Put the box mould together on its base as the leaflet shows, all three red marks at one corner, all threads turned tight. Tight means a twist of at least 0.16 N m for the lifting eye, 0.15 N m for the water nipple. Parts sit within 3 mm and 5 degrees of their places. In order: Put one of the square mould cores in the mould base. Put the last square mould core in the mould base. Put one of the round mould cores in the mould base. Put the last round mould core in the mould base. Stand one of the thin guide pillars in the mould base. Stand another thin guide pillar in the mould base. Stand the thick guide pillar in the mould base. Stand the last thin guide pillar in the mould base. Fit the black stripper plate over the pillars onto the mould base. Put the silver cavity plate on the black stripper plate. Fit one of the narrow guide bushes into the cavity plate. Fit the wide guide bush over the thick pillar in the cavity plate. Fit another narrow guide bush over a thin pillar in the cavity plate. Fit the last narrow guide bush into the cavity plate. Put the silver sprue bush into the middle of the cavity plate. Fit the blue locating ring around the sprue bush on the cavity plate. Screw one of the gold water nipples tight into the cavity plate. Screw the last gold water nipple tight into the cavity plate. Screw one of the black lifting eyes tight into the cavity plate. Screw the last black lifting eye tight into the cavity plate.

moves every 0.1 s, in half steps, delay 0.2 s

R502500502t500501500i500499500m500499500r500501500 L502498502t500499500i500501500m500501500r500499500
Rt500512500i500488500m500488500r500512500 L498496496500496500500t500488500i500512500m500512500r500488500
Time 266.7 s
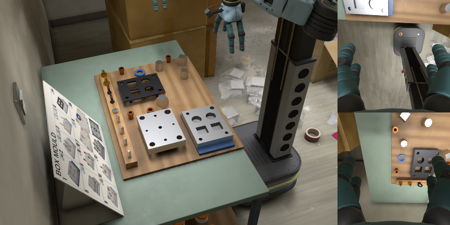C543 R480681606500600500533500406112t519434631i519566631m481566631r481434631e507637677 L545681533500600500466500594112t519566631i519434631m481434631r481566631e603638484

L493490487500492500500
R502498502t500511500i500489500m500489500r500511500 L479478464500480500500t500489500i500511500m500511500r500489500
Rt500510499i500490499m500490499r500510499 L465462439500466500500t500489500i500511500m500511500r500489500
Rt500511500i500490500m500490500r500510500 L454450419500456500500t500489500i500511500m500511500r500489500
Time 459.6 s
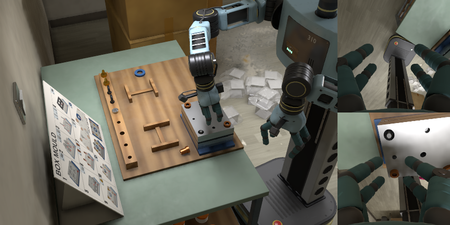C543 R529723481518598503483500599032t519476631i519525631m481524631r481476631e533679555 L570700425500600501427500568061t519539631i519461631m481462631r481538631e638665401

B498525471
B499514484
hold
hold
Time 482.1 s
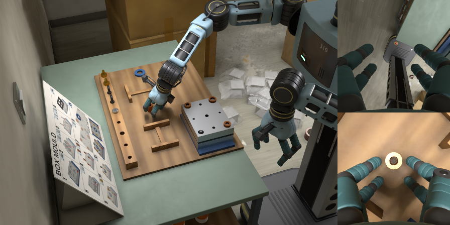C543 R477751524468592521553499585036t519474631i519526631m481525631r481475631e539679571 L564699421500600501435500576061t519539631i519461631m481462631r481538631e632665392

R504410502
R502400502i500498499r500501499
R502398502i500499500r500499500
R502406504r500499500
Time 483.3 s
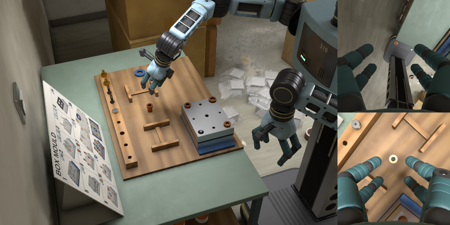C543 R477723524468592521553499585035t519474631i519526631m481525631r481474631e540668574 L564699421500600501435500576061t519539631i519461631m481462631r481538631e632665392

B501488514
B504476528
B506463543
B508453554
B509444564
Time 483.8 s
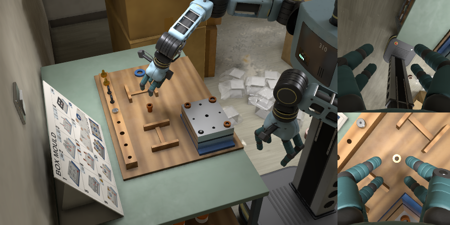C543 R475723520466592520548499587035t519474631i519526631m481525631r481474631e532668575 L567700422500600501430499572061t519539631i519461631m481462631r481538631e637665400

B511439571
B511436574
B511437574
B511440570
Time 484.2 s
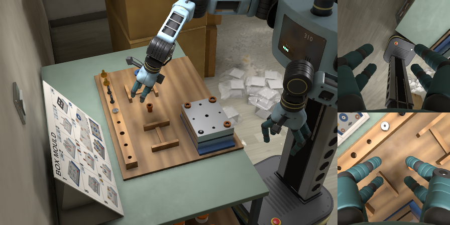C543 R465723510464592513531499595035t519474631i519526631m481525631r481474631e511668573 L575699432500600500418500557061t519539631i519461631m481462631r481538631e649665423

B510446563
B508454553
B505464542
B503476528
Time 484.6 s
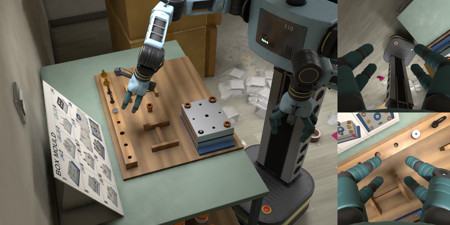C543 R458723496462592505512499599035t519474631i519526631m481525631r481474631e491668568 L580699442500600500408500540061t519539631i519461631m481462631r481538631e655665446

B502489513
hold
hold
hold
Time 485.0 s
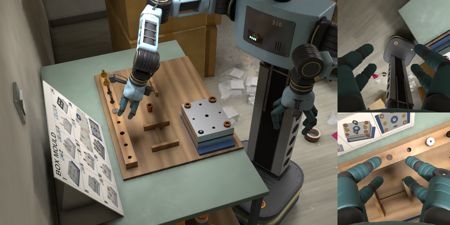C543 R456723492462592503505499600035t519474631i519526631m481525631r481474631e486668566 L582699445500600500406500534061t519539631i519461631m481462631r481538631e656665453

hold
hold
hold
hold
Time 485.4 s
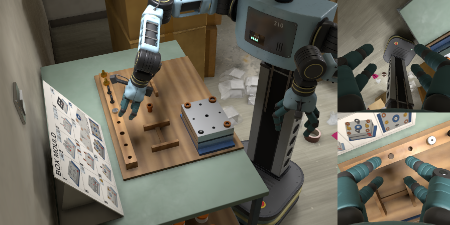C543 R456723491462592503505499600035t519474631i519526631m481525631r481474631e486668566 L583699444500600501406500534061t519539631i519461631m481462631r481538631e656665452

hold
R521510536499500484500
R540522573497500466500
R554532602496500452500
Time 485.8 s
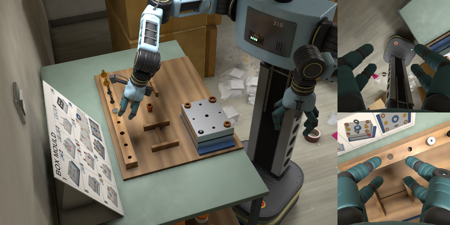C543 R456723491462592503505499600035t519474631i519526631m481525631r481474631e486668567 L583699444500600501406500534061t519539631i519461631m481462631r481538631e656665452

R559536614496500446500
R561538616498498444500
R561540612498498444500
R556542602500498448500
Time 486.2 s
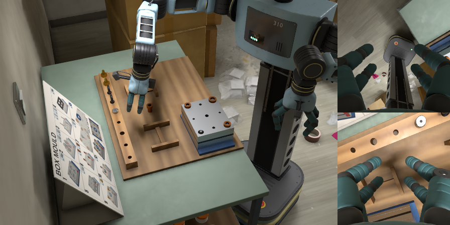C543 R465728506485599500504500600035t519474631i519526631m481525631r481474631e480671585 L583699445500600501406500534061t519539631i519461631m481462631r481538631e656665452

R549544588498500454500
R537538569499500464500
R526532550500500474500
R516518531501500484500
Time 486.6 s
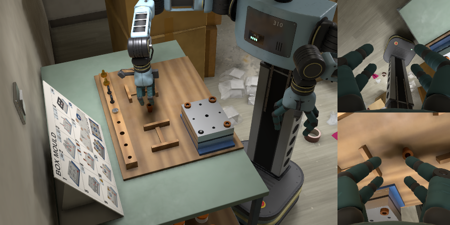C543 R474735521511599499504501600035t519474631i519526631m481525631r481474631e479676599 L583699445500600501406500534061t519539631i519461631m481462631r481538631e656665452

hold
hold
R502500504
hold
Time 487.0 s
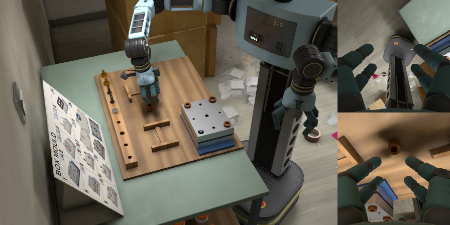C543 R477738526520598499504500600035t519474631i519526631m481525631r481474631e479678602 L583699445500600501406500534061t519539631i519461631m481462631r481538631e656665452

hold
hold
R502514502
R502528500
R502542500
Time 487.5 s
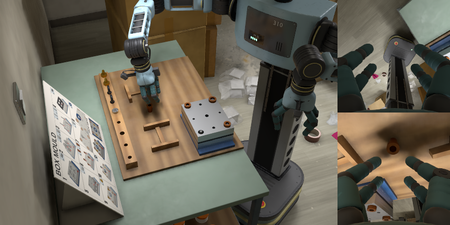C543 R477739527521598499504500600035t519474631i519526631m481525631r481474631e479678602 L583699445500600501406500534061t519539631i519461631m481462631r481538631e656665452

R502546502
R502542502
R502534502
R502520502
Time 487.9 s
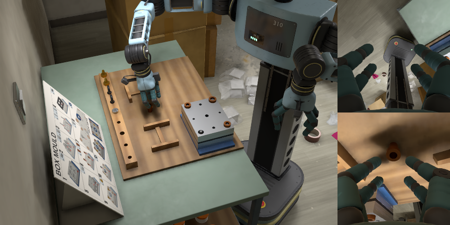C543 R477746526521598499504500600035t519474631i519526631m481525631r481474631e479680601 L583699445500600501406500534061t519539631i519461631m481462631r481538631e656665452

hold
hold
Rt500505500i500494499m500495500r500505500
Rt500511500m500490500r500510500
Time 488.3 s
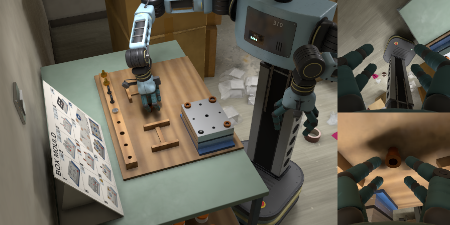C543 R477749526521598499504500600035t519474631i519526631m481525631r481474631e479681601 L583699445500600501406500534061t519539631i519461631m481462631r481538631e656665452

hold
Rt500504500i500496500m500496500r500504500
Rt500499500i500499500m500497500r500503500
Rt500502499i500495499m500496499r500504499
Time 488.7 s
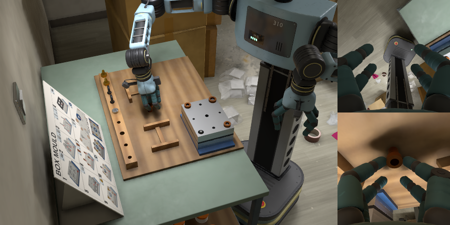C543 R477749526521598499504500600022t519483631i519521631m481517631r481482631e479681601 L583699445500600501406500534061t519539631i519461631m481462631r481538631e656665452

Rt500507498i500490497m500491497r500509497
Rt500510497i500486495m500487495r500513495
hold
Rt500510497i500485495r500508497
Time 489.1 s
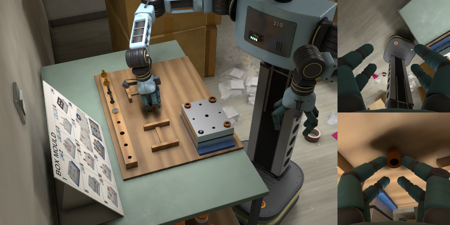C543 R477749526521598499504500600019t519483631i519519631m481510629r481489629e479681601 L583699445500600501406500534061t519539631i519461631m481462631r481538631e656665452

hold
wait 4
R506486498t500508497i500486495m500497499r500502499
R511472491e499486490
R526456476500498500500e496478478
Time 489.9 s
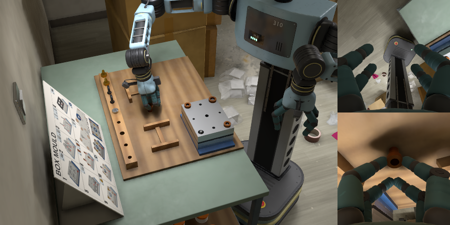C543 R477749526521598499504500600019t519484631i519519631m481506627r481493627e479681601 L583699445500600501406500534061t519539631i519461631m481462631r481538631e656665452

R541446459e495476462
R559444439500496500500
R576442422500496500500
R587446411500496500500
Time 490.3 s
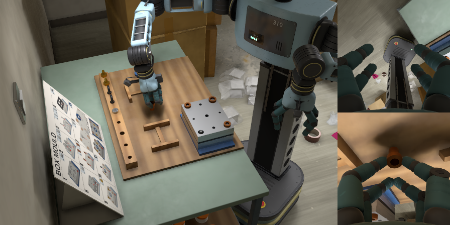C543 R481742522521598499503500600019t519484631i519519631m481506627r481493627e478678597 L583699445500600501406500534061t519539631i519461631m481462631r481538631e656666452

R593448407500496500500
R597450404500496500500
R597450404500494500500
R599450402
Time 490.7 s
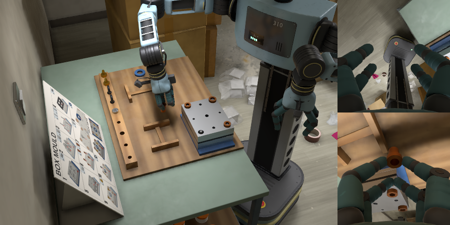C543 R495734508520598500501499600019t519484631i519519631m481506627r481493627e480675582 L583699445500600501406500534061t519539631i519461631m481462631r481538631e656665452

R597452404498494500500
R593456407
R588462413498496500500
R575482428
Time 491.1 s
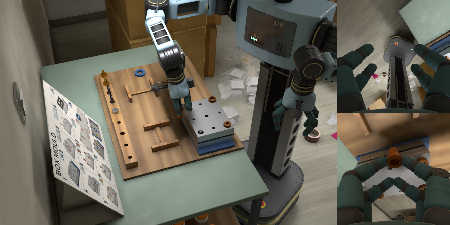C543 R510726491520598501498499600019t519484631i519519631m481506627r481493627e487672564 L583699445500600501406500534061t519539631i519461631m481462631r481538631e656665452

R560500443498498498500
R539516463
R521524480498498500500
R510520493
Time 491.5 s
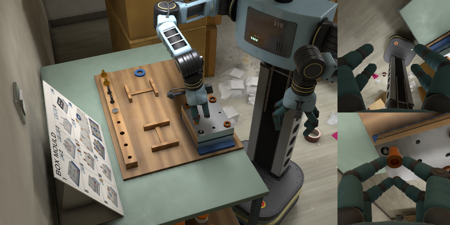C543 R522723479521598502496499600019t519484631i519519631m481506627r481493627e494672553 L583699444500600501406500534061t519539631i519461631m481462631r481538631e656665452

hold
R502504502498500500500
hold
hold
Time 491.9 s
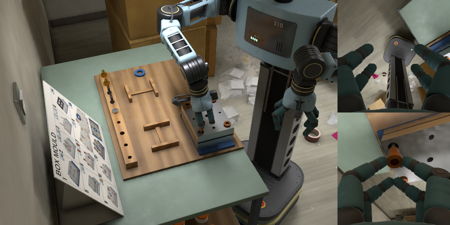C543 R524726477520598502495499600019t519484631i519519631m481506627r481493627e495673551 L583699445500600501406500534061t519539631i519461631m481462631r481538631e656665452

hold
R498498504
hold
R500502500504500500500
R500504498508500501500
R500508498508500501500
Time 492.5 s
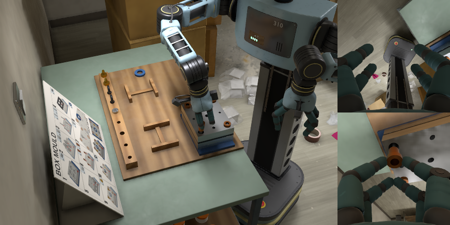C543 R524726477520598501495499600019t519484631i519519631m481506627r481493627e495673551 L583699445500600501406500534061t519539631i519461631m481462631r481538631e656665452

R500510502
R500510504
R500510504
hold
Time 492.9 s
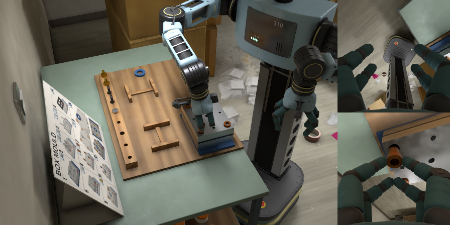C543 R524728477520598505495496600019t519484631i519519631m481506627r481493627e497673549 L583700444500600501406500534061t519539631i519461631m481462631r481538631e656665452

hold
hold
hold
R498498504
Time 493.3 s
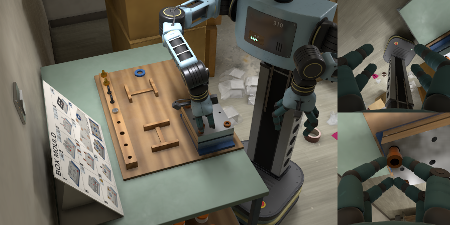C543 R524729477520598505495496600019t519484631i519519631m481506627r481493627e497674549 L583699445500600501406500534061t519539631i519461631m481462631r481538631e656665452

hold
R498500504
R500504504
R500506504
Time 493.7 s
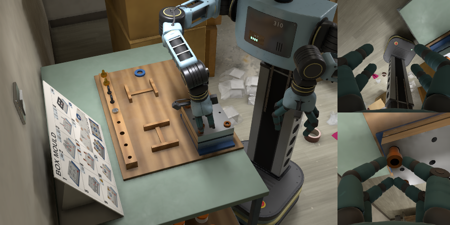C543 R524729477520598505495496600019t519484631i519519631m481506627r481493627e497674549 L583699445500600501406500534061t519539631i519461631m481462631r481538631e656665452

R500506504
hold
hold
hold
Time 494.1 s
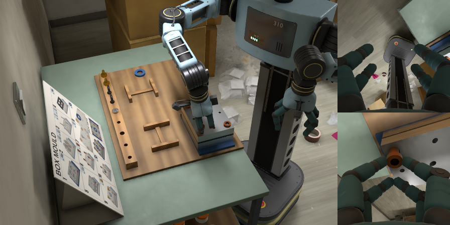C543 R524730477520598505495496600019t519484631i519519631m481506627r481493627e497674549 L583699444500600501406500534061t519539631i519461631m481462631r481538631e656665452

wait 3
R498500504
hold
hold
R500502504
R500506504
R500510504
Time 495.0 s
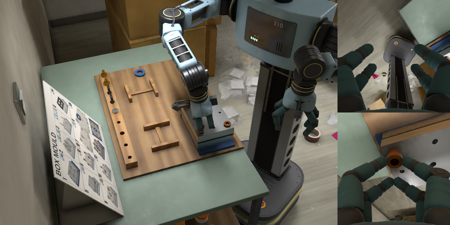C543 R524730477520598505495496600019t519484631i519519631m481506627r481493627e497675549 L583699445500600501406500534061t519539631i519461631m481462631r481538631e656665452

R500512504
R500514502
R500514502
R500512504t500505498i500491497m500498499r500502499
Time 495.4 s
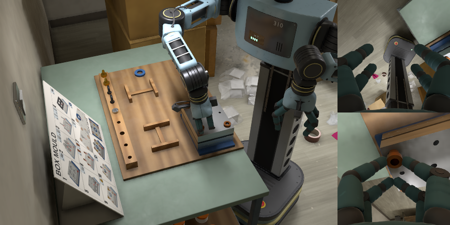C543 R524732477520598505495496600019t519484631i519519631m481506627r481493627e497675549 L583699445500600501406500534061t519539631i519461631m481462631r481538631e656665452

R500508504t500501500i500499500m500499500r500501500
Rt500498500i500502500m500502500r500498500
Rt500496500i500504500m500504500r500496500
Rt500493500i500506500m500510501r500490501
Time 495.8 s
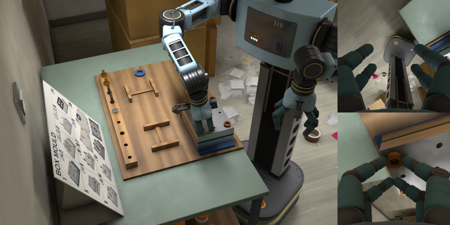C543 R524734477520598505495496600020t519484631i519520631m481507628r481493628e497676549 L583699445500600501406500534061t519539631i519461631m481462631r481538631e656665452

Rt500492501i500506500m500513503r500488503
Rt500495500i500502500m500512503r500489503
Rt500498500i500499500m500509502r500492502
Rr500495501
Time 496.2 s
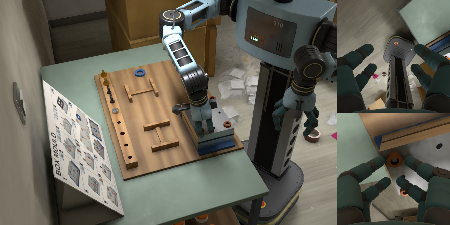C543 R524734477520598505495496600033t519477631i519526631m481516629r481483629e497676549 L583700444500600501406500534061t519539631i519461631m481462631r481538631e656665452

Rm500503501r500496501
hold
hold
R498488504m500501500
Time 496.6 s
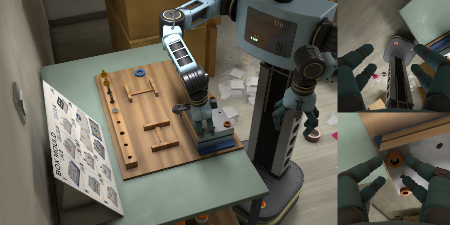C543 R524734477520598505495496600032t519476631i519524631m481523631r481477631e497676549 L583699445500600501406500534061t519539631i519461631m481462631r481538631e656665452

R496476506
R483462511500504500500
R467456519500506500500t500499500i500501500m500501500r500499500
R440460533500512498500m500501500e471480536
R415472545498516498500e460482551
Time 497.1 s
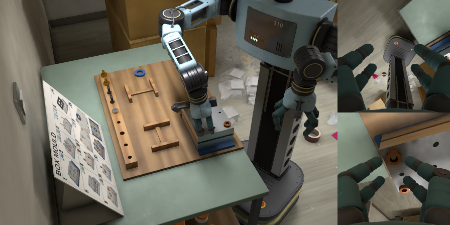C543 R522730478520598505496496600032t519476631i519524631m481524631r481476631e496674551 L583699444500600501406500534061t519539631i519461631m481462631r481538631e656665452

R392490557498520500500m500501500r500499500
R377502564498522500500
R367510569498524500500
R365514571500526500500
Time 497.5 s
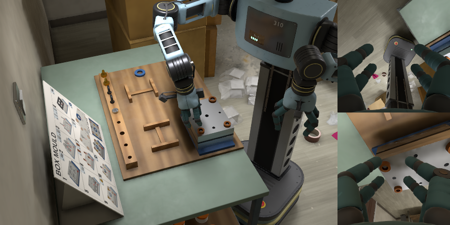C543 R509726484521598502505497600034t519475631i519525631m481525631r481475631e488672561 L583699445500600501406500534061t519539631i519461631m481462631r481538631e656665452

R363514571500526500500
R363514571498526500500
R363514571498526502500
R363514571498526502500
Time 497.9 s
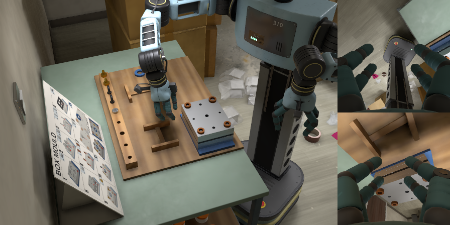C543 R487729495521598498519498598034t519475631i519525631m481525631r481475631e482674574 L583699445500600501406500534061t519539631i519461631m481462631r481538631e656665452

R365514571500526502500
R367516569498524502500
R375520564498522502500
R388526557498520502500
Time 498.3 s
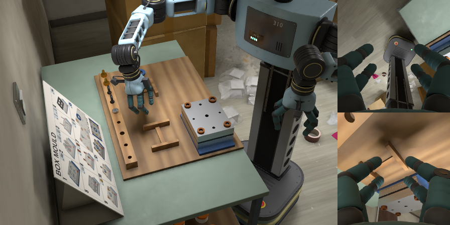C543 R464731506521598494533499594034t519475631i519525631m481525631r481475631e480676581 L583699445500600501406500534061t519539631i519461631m481462631r481538631e656665452

R413526545500516502500
R438522533500512502500
R465512519
hold
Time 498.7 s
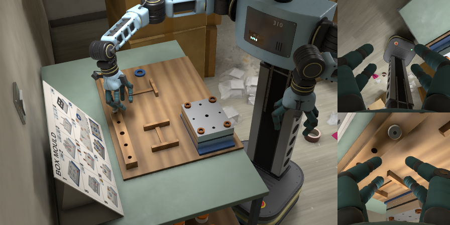C543 R446735514520598491543499590034t519475631i519525631m481525631r481475631e480678582 L582699445500600501406500534061t519539631i519461631m481462631r481538631e656665452

hold
R502500502
hold
hold
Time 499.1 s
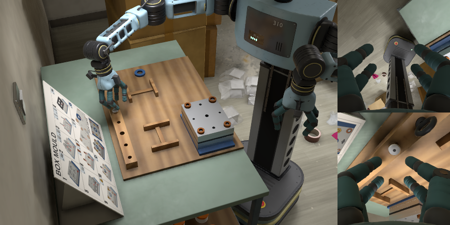C543 R443736516519598491545499589034t519475631i519525631m481525631r481475631e480678581 L583699445500600501406500534061t519539631i519461631m481462631r481538631e656665452

R504512502
R506526504
R506540504
R504546504
R502542502
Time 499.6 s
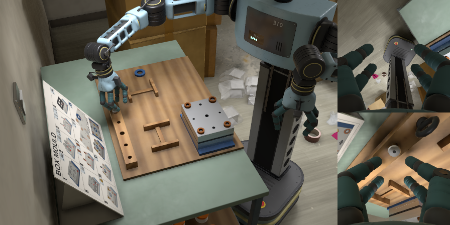C543 R444740516519598491545499589034t519475631i519525631m481525631r481475631e480680582 L583699445500600501406500534061t519539631i519461631m481462631r481538631e656665452

R502534502498502502500
hold
hold
R502502504500500500500
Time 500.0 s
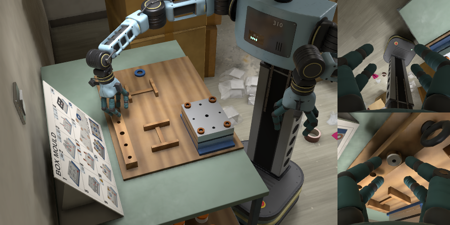C543 R444746516519598491546500589034t519475631i519525631m481525631r481475631e480682582 L583699445500600501406500534061t519539631i519461631m481462631r481538631e656665452

Rt500505500i500495500m500494500r500505500
Rt500510500i500491500m500490500
Rm500495500r500505500
R502504502t500505500i500496500m500495500r500505500
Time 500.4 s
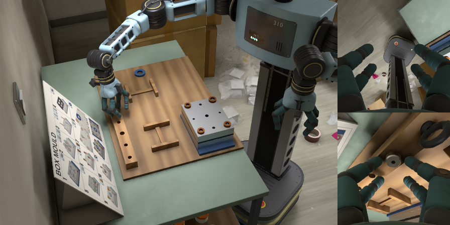C543 R444746516518598491546500589029t519477631i519522631m481521631r481478631e480682582 L583699445500600501406500534061t519539631i519461631m481462631r481538631e656665452

Rt500506499i500502500m500497500r500505500
Rt500502499i500498499m500498499r500502499
Rt500506499i500492498m500493498r500506498
Rt500509497i500486495m500488495r500511495
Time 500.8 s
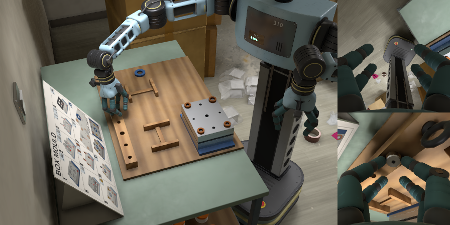C543 R444746516518598490546500589022t519481631i519519631m481516631r481483631e480682582 L583699445500600501406500534061t519539631i519461631m481462631r481538631e656665452

Rt500510497i500484495m500487495r500512495
Rt500510497r500510496
Ri500485495r500505498
Rt500510497m500497499r500503499
hold
